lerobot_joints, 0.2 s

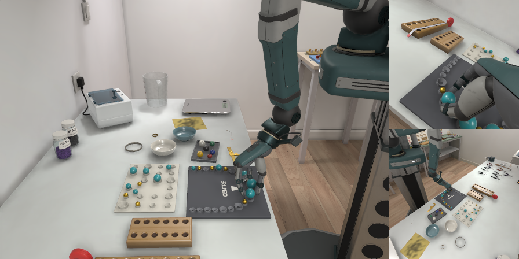R joints -51 66 130 -57 30, 287 333 36, -15 29 -94, 88 47 0, 13, tips 15 26 124, 15 64 125, 6 44 64. Torso joints 769. Camera 172 1036 570, 33 -83 -44, -93 -36 -1
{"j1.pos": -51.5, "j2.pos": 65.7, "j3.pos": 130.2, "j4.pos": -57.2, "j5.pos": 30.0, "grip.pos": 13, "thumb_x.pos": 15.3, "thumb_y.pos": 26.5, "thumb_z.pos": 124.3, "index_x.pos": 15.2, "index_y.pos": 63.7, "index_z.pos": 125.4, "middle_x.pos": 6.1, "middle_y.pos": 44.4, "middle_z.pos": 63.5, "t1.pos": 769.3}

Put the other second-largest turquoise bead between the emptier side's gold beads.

{"j1.pos": -51.6, "j2.pos": 66.5, "j3.pos": 129.6, "j4.pos": -57.4, "j5.pos": 30.2, "grip.pos": 0, "thumb_x.pos": 15.7, "thumb_y.pos": 33.5, "thumb_z.pos": 122.7, "index_x.pos": 16.0, "index_y.pos": 56.2, "index_z.pos": 123.7, "middle_x.pos": 6.0, "middle_y.pos": 43.9, "middle_z.pos": 64.2, "t1.pos": 769.4}
